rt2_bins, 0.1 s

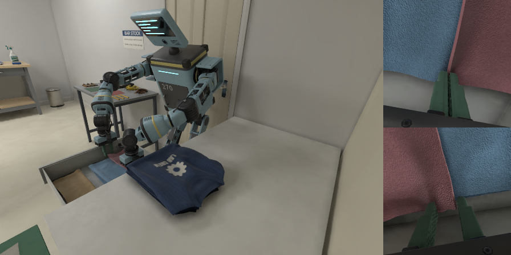R 577 -104 731, 1 6 -100, 100 -4 0, 28. L 590 144 723, -1 -3 -100, -100 4 1, 2. Base. Camera 1044 809 1353, -75 -51 -43, -58 81 4

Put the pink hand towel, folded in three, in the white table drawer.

0 128 128 128 128 128 128 172 128 128 128 128 128 128 173 128 128 128
